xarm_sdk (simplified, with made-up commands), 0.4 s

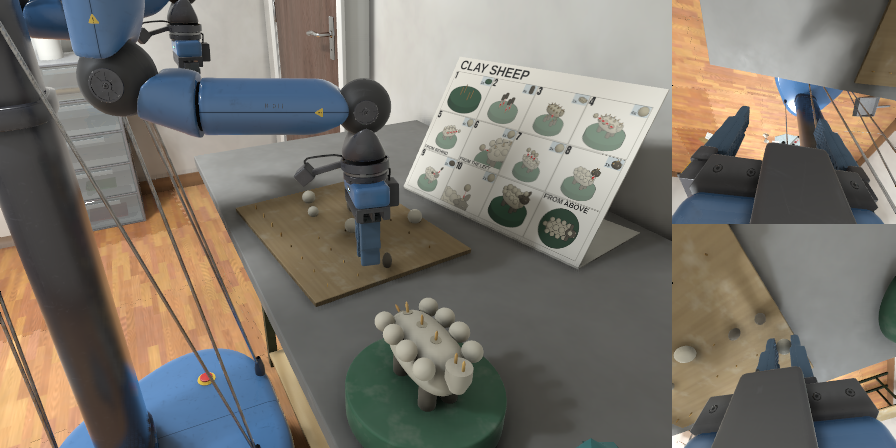R 344 -324 55, 0 -6 -100, -23 -97 6, 20. L 177 216 201, -7 0 -100, 0 -100 0, 94. Base. Camera 59 -916 454, 32 82 -47, 92 -38 -4
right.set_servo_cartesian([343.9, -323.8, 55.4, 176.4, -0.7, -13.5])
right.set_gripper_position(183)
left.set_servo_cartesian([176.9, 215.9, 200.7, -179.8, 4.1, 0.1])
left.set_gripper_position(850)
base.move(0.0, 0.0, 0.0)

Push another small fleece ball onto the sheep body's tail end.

right.set_servo_cartesian([329.7, -360.8, 74.9, 160.5, -1.9, -9.9])
right.set_gripper_position(1)
left.set_servo_cartesian([177.0, 216.1, 200.7, -179.8, 4.1, 0.1])
